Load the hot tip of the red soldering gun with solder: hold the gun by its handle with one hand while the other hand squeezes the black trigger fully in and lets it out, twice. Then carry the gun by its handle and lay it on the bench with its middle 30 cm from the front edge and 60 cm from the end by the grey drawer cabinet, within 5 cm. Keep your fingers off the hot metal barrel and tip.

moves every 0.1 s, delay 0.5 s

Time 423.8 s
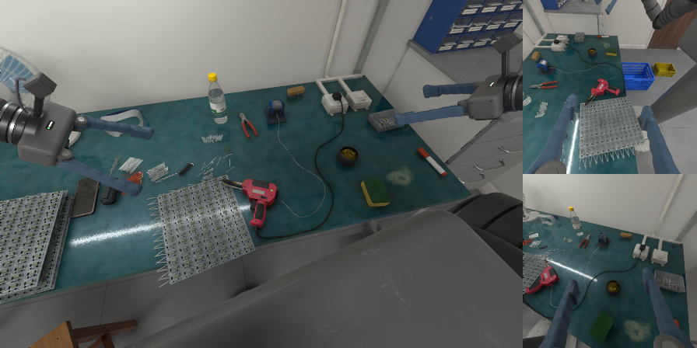C555 R595590366452562562573490568124e627607265 L441590319576564513510508401124e362585242

hold
Le496492498
Le490480494
Le486468492
Le485463491
Le486462491
Le488462492
Le490463493
Le492464494
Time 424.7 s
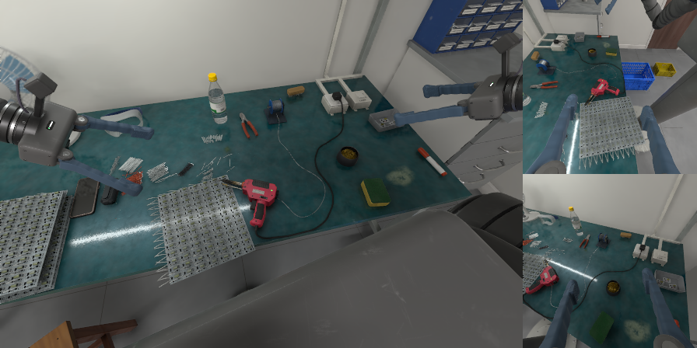C555 R595590366452562562573489568124e627607265 L441590319576564513510508401124e361583241

Le494464495
Le496464496
Le497465497
Le499466498
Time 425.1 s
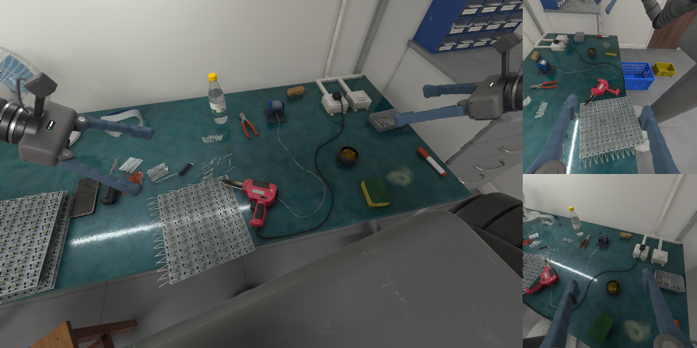C555 R595590366452562562573489568124e627607265 L441590319576564513510508401124e357570239

Le500466499
Le501465500
Le503465500
Le504465501
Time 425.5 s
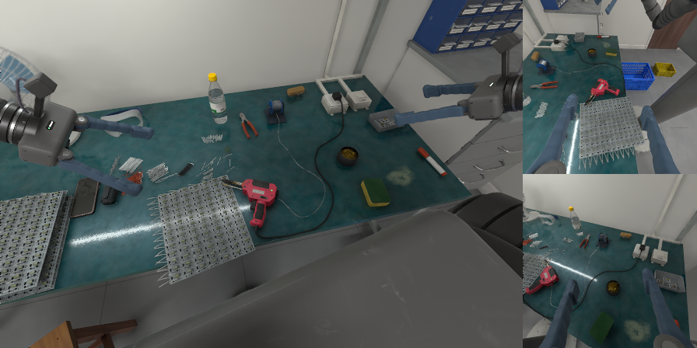C555 R595590366452562562573489568124e627607265 L441590319576564513510508401124e354558237

Le505465502
Le507465502
R497499501498501500470 L504504500500498500460
R491497503494501499500 L511512500500494500460
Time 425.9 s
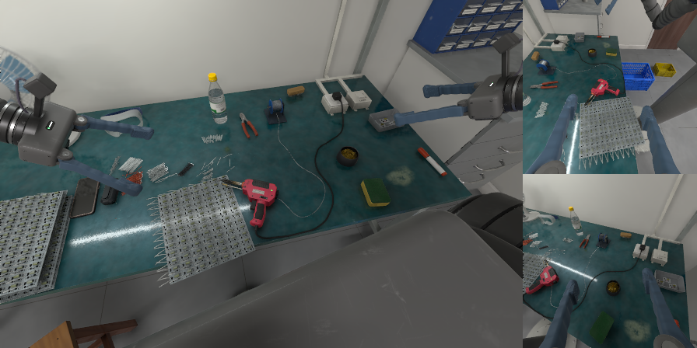C555 R595590366452562562573489567124e627607265 L441590319576564513510508401124e354546236

R483495505488503498500 L519522499499488500460
R476494508484504497500 L526530499499483499500e500499501
R471495509481506497500 L532535499499480499460e503494506
R466496511479507497500 L536539498499478499475e511481519
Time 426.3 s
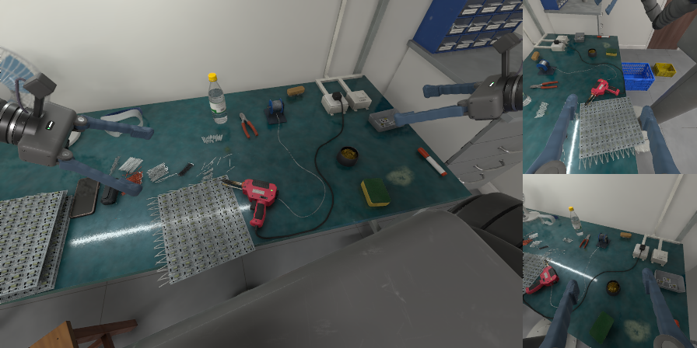C555 R595590366452562562573490567124e627607265 L441590319576564513510508401124e356534237

R468499510481508498500 L534535498499479499500e519468530
R474501508485507499500 L527527498500483498500e525462534
R481503506489506501500 L520519498500488498500
R483503504492505501500 L516515498500491499500
